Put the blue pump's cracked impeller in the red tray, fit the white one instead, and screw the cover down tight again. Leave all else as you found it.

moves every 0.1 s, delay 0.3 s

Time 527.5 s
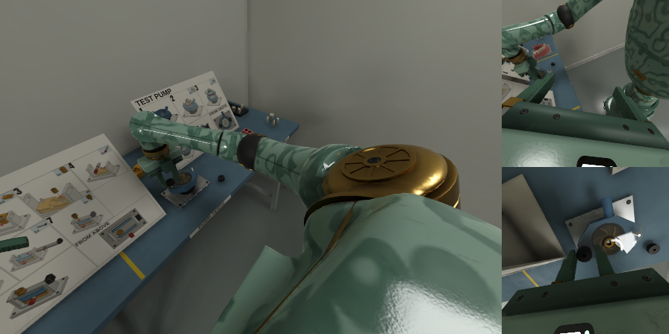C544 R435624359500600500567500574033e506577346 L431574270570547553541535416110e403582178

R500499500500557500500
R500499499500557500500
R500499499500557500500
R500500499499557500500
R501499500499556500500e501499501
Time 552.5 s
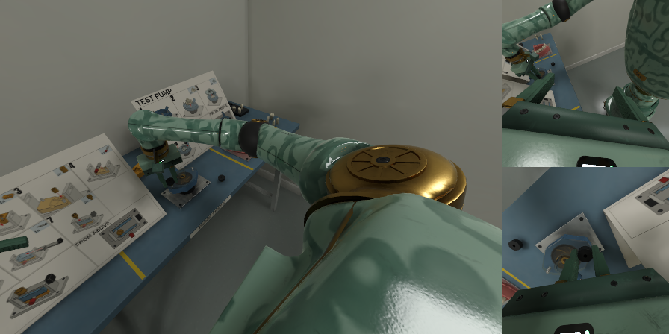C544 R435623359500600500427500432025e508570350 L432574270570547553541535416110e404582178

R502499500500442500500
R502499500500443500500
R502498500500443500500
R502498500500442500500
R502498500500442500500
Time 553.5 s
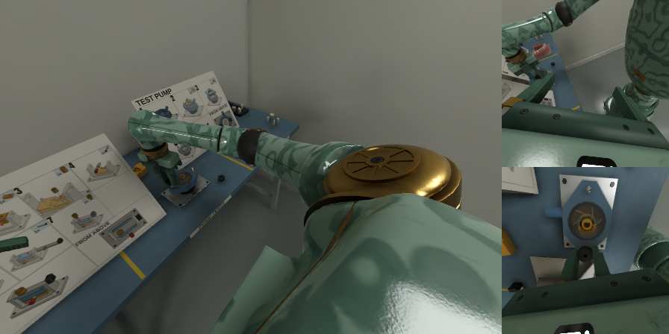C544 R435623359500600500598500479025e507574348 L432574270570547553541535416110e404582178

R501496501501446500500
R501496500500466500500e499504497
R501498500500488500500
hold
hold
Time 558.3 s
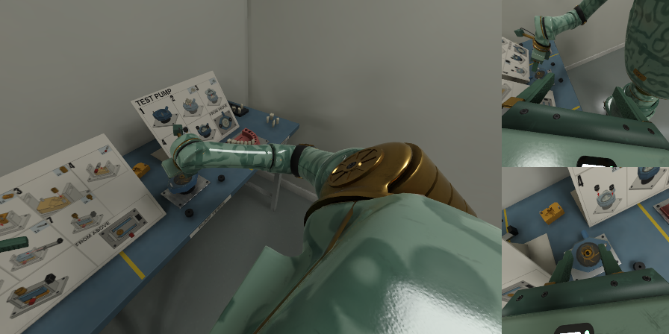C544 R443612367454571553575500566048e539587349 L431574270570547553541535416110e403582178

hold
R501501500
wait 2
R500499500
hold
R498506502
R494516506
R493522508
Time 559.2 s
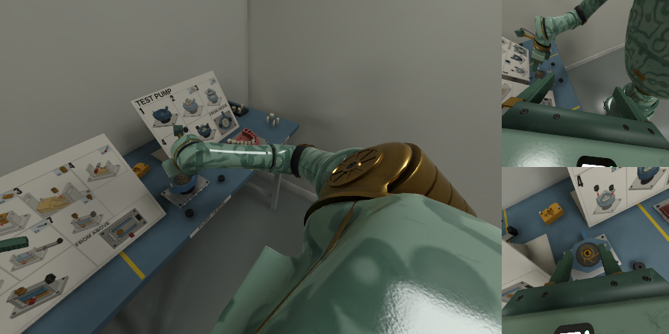C544 R443612367454571553575500566048e539587349 L431574270570547553541535416110e403582178

R494521506
R497515503
R499508501
hold
R501500499
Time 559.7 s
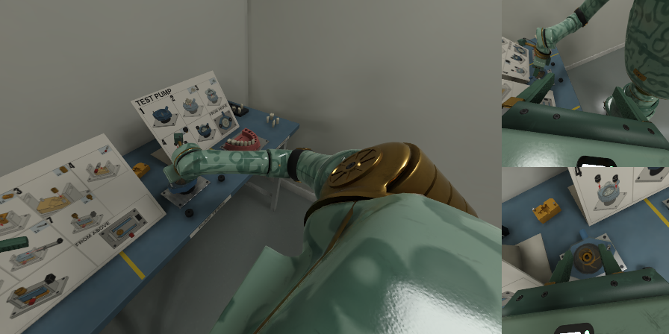C544 R440622370454572553575500566048e538589347 L431574270570547553541535416110e404582178

R501500499500500500460
R500499500500500500460
R500499500500500500464
hold
hold
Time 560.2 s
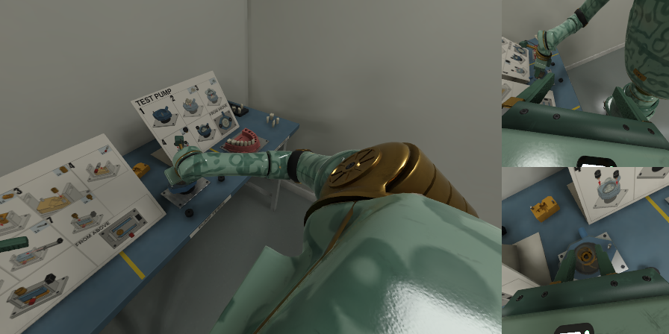C544 R440623370454571553575500566031e538589347 L431574270570547553541535416110e403582178

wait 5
R500490499
R501482500
R504481504
R508483509
R517486519
R525490529
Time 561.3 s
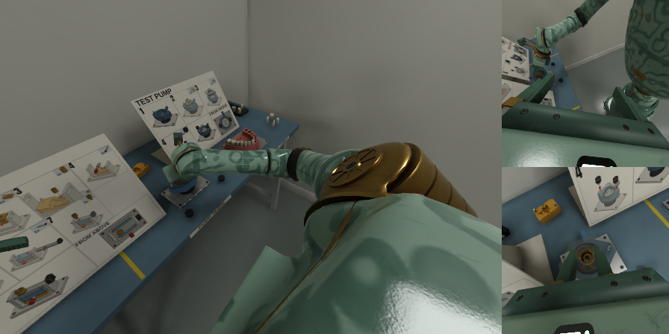C544 R440619370454571553575500566031e537588348 L431574270570547553541535416110e404582178

R532494538
R536498542
R534507541501500499500
R529517535
R523530529
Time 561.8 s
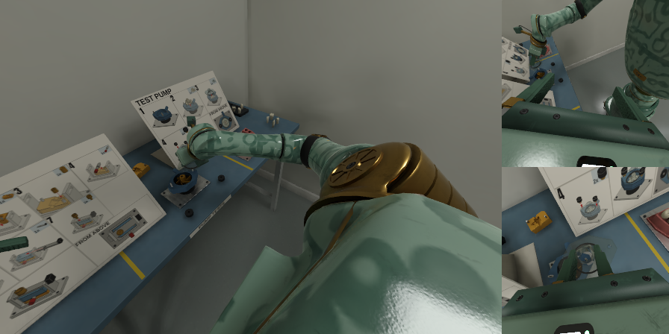C544 R450613383454571553575500566031e548580352 L431574270570547553541535416110e403582178

R517538522
R511536514
R506530507e499513493
R503521502
R501514499
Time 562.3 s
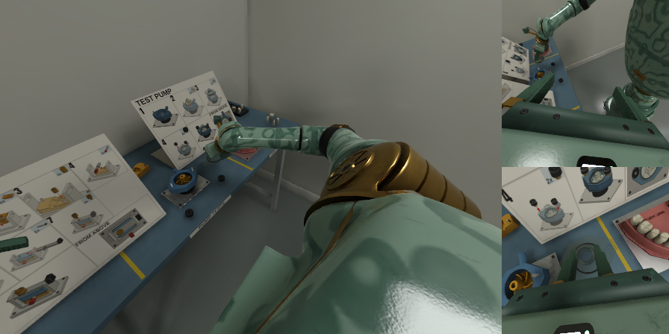C544 R465625401455572553575499566031e559575353 L431574270570547553541535416110e403582178

R500508499
R500504499
hold
R500500500
hold
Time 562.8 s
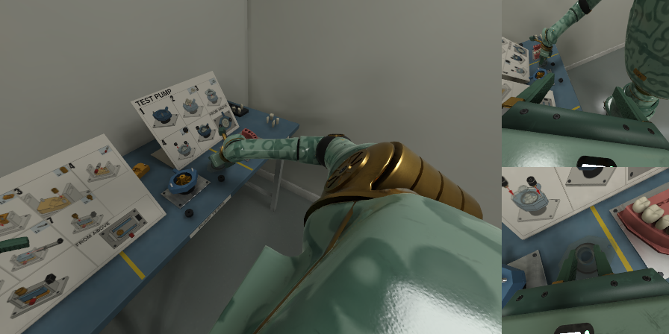C544 R466636403455571553575499566031e558580350 L431574270570547553541535416110e404582178

hold
R501499500500500500517
hold
hold
R500500499
hold
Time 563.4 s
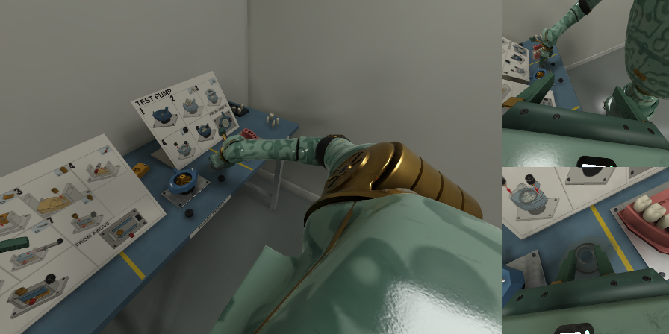C544 R466637403455572553575499566047e557580350 L431574270570547553541535416110e404582178

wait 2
Re500505498
R500499500e500512493
Re500517490
Re499519488
Re497520487
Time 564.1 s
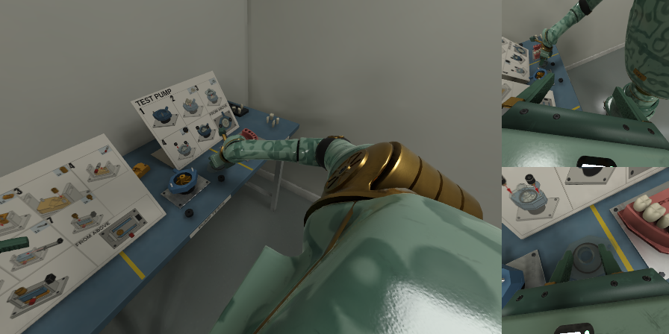C544 R466637403455572553575499566048e558581350 L431574270570547553541535416110e404582178

Re497515489
hold
hold
hold
R501489500
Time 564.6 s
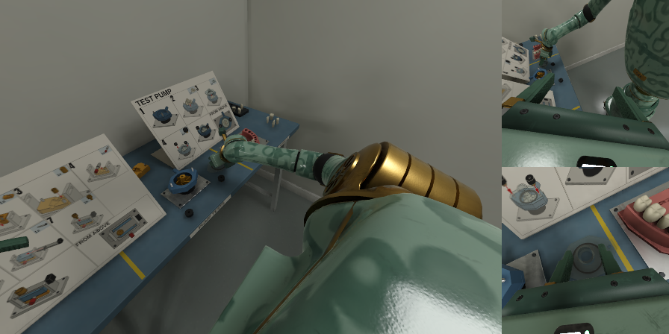C544 R466637403455572553575499566048e557590344 L431574270570547553541535416110e403582178

R500478499500500500494
R495474493501498501500
R490475486501496501500
R483473475500494501500e498498502
R477471466500492501500e495501501
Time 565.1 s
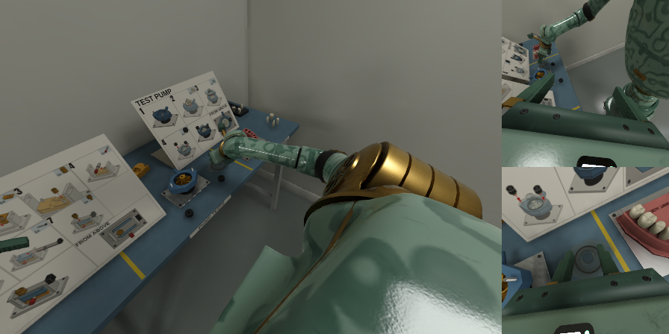C544 R466631403454571553575499566042e557588345 L431574270570547553541535416110e403582178

R473475459501491502500
R471482455501490502500
R471490455501491502500
R473497458502492502500e483516492
R478500467501494502500e486515491
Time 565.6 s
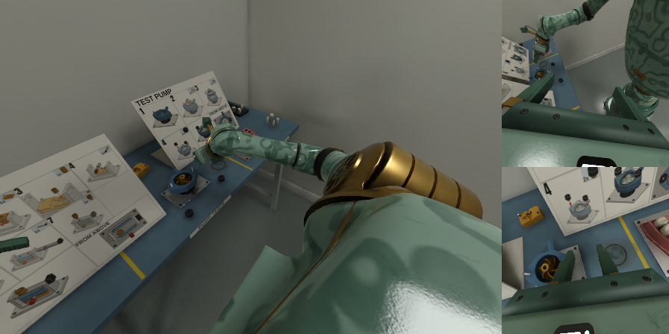C544 R455617386446569547565500576042e556587346 L431574270570547553541535416110e403582178

R485501477501496501500
R492501489
R498501497500499501500
hold
hold
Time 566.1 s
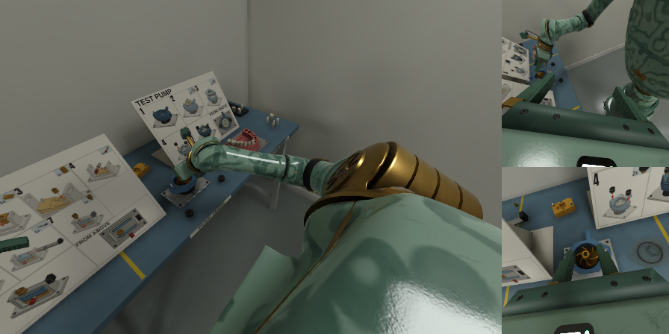C544 R443616368439567542556499583042e548594343 L431574270570547553541535416110e404582178

hold
hold
R496511503500500500488
R492522505
R492523504
R495518503
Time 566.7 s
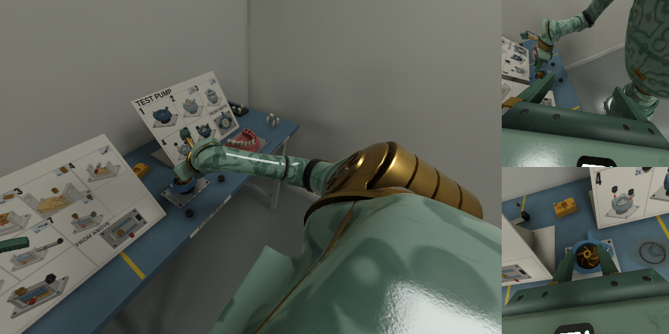C544 R443616368438566542556500583042e548594342 L431574270570547553541535416110e404582178

R499511501
R500505500
hold
hold
R501499500500500500470
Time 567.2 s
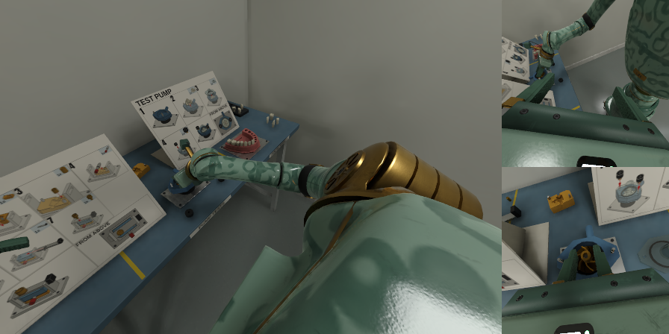C544 R440626370438566542556500583030e546597340 L431574270570547553541535416110e404582178

hold
hold
R500500500
hold
hold
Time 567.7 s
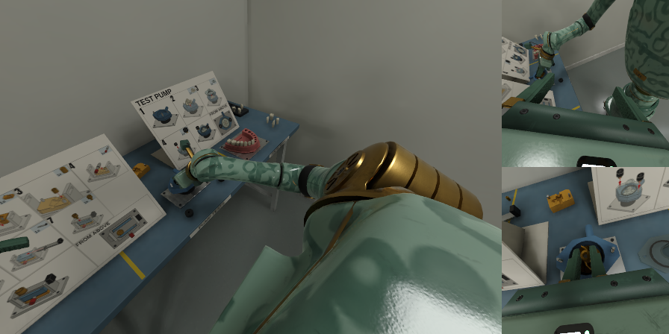C544 R440627370438566542556500583017e546597340 L431574270570547553541535416110e404582178

R500490499
R501479499
R502472500500501500500e497495506
R503468501499502500500e496495506
R509460504499504499500
R517452507500506499500
R523448510500508499500
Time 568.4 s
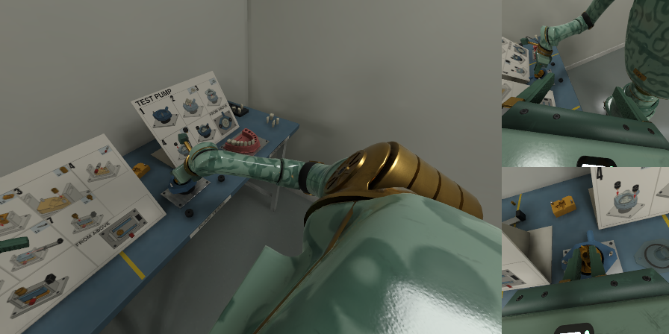C544 R440619369438566542556500583016e545595342 L431574270570547553541535416110e403582178

R528448512500508500500e507478514
R531449515500508500500e512475514
R533451517500508500500e514471514
R535451518500508500500e517468514
R536453518500508500500e519467512
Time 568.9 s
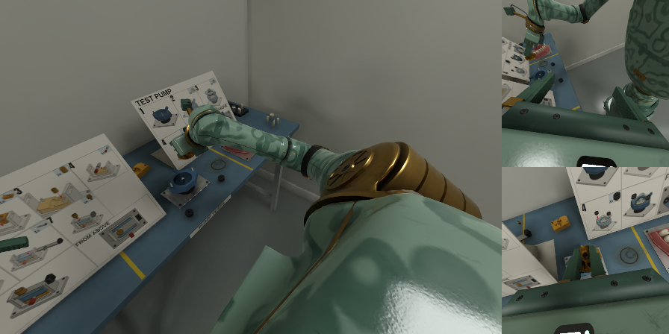C544 R450594374444567549565500576016e547586349 L431574270570547553541535416110e404582178

R535455518500507500500e519467509
R533457516500507500500
R526466511500506500500
R518477507500504500500
R509488504
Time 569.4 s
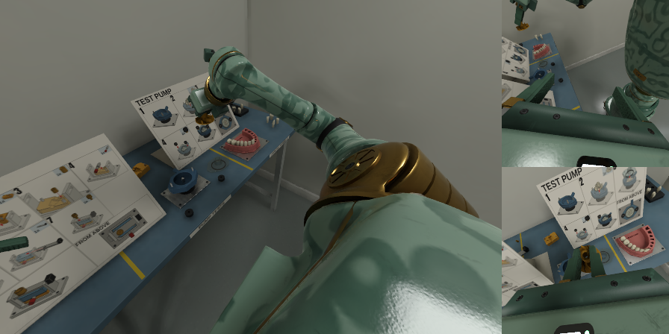C544 R468568384451567556575500566016e557569355 L431574270570547553541535416110e403582178

hold
hold
hold
hold
hold
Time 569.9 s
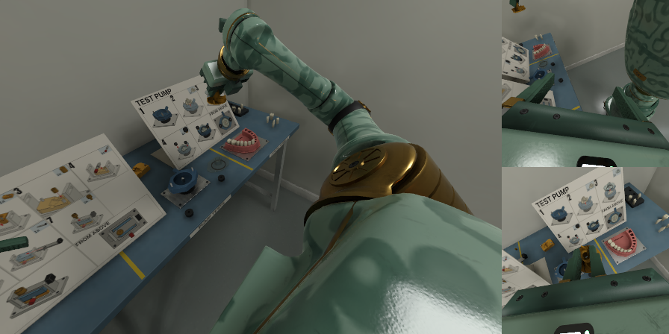C544 R476557388455567559579500561016e562560357 L431574270570547553541535416110e403582178

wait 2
B501502502
B503510507
R499500499 B507520514
B510530522
B513540529
B515548534
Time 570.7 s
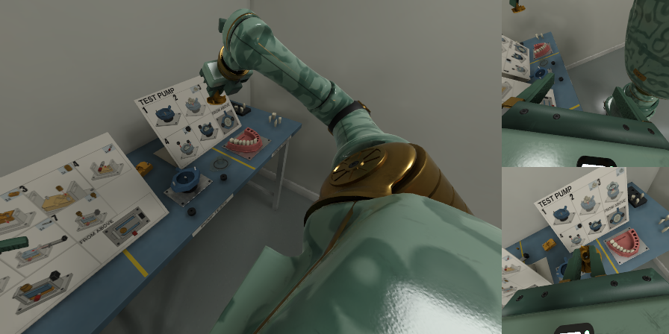C544 R476557387454567559579501561016e562560356 L431574270570548553541535415110e403582178

B517553538
B518558542
B518562544
B519564545
R500498498501500500500 B519562545
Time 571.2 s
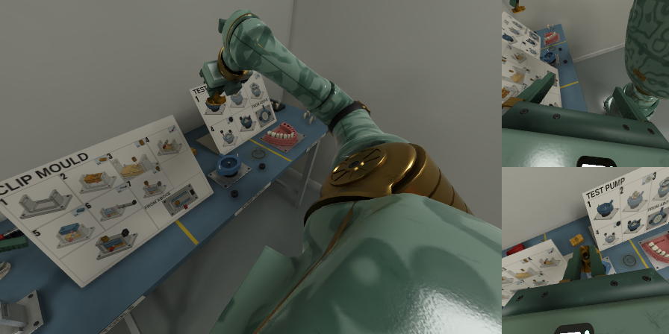C544 R476557388454567559579500561016e566561358 L431574270570547553541535415110e405582181

B518559543
B517555540
B515549535
B513541529
B511532523
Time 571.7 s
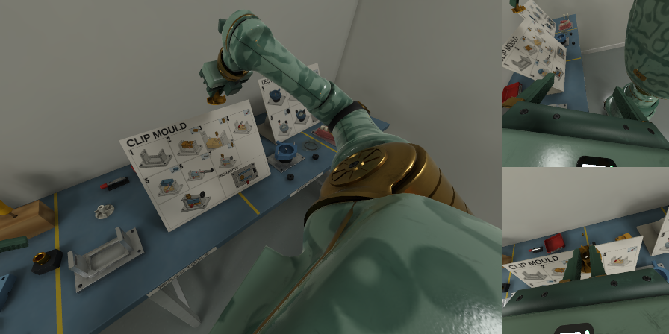C544 R476557388455567559579500561016e566561358 L432574270570547553541535416110e406582181

B507522516
B504512509
B502504503
B503503503
B506507506
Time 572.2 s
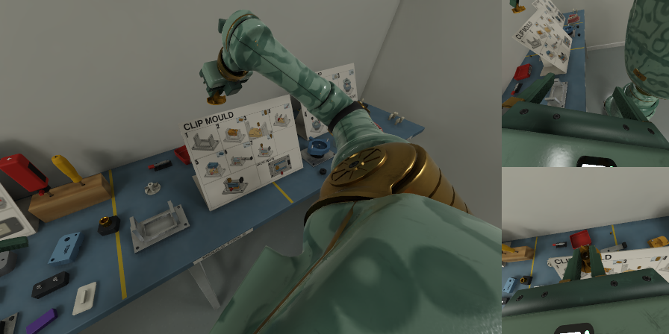C544 R476557388455567559579500561016e563561357 L432574270570547553541535416110e405582179

B510511510
B513515514
B516519517
B519522519
B521524522
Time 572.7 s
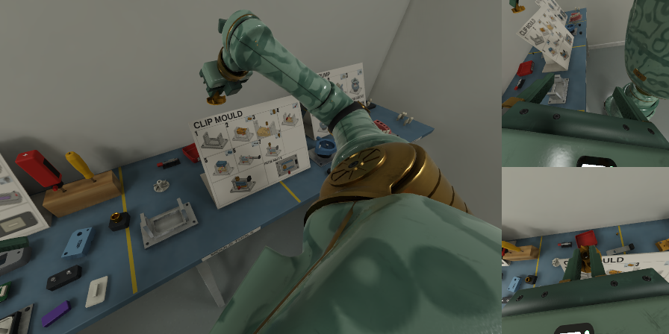C544 R476557388454566559579500561016e563561357 L432574270570547553541535416110e404582179

B523527524
B525530526
B526532528
B527533530
B528533530
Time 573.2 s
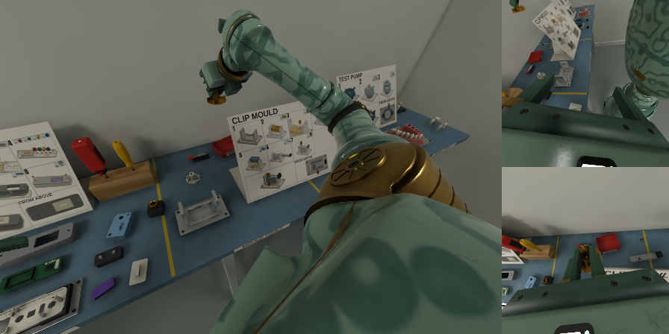C544 R476557388454566559579500561016e565561357 L431574270570547553541535416110e405582179

B529534530
B529534530
B528534530
B527533529
B526531528
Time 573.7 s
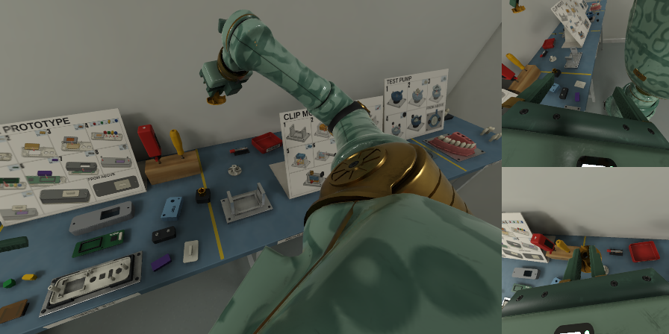C544 R476557388454566559579500561016e565561356 L431574270570547553541535416110e405582179

B525529526
B523527524
B521524522
B518521519
B515518516
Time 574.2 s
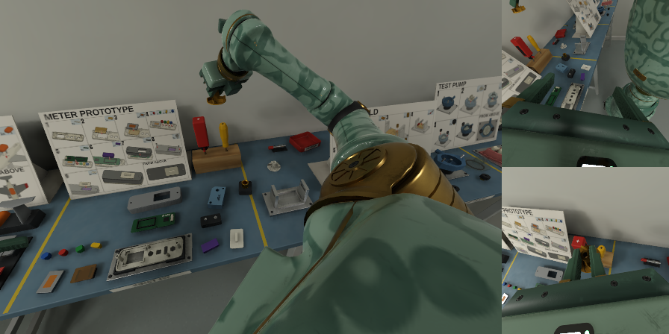C544 R476557388455567559579500561016e565561357 L431574270570547553541535416110e405582179

B512515513
B510511510
B506507506
B503503503
hold
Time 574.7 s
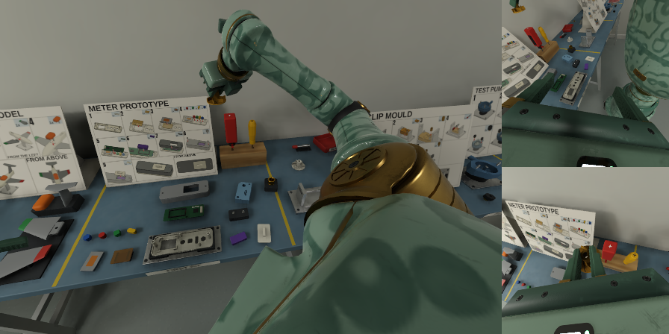C544 R476557388455566559579500561016e563561357 L432574270570547553541535416110e404582178

hold
hold
hold
R514502504498504500500
R530504510495508499500e527486493
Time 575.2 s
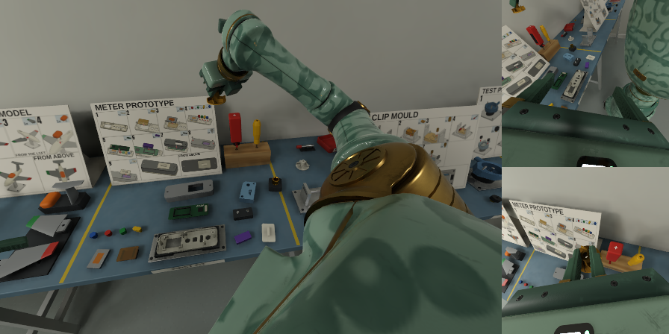C544 R476557388454566559579500561016e561561357 L431574270570547553541535416110e403582178

R544505514494512498500e527495490
R552507517493515498500e522508488
R557509520492517498500
R561509522493518498500
R562510523494519497500
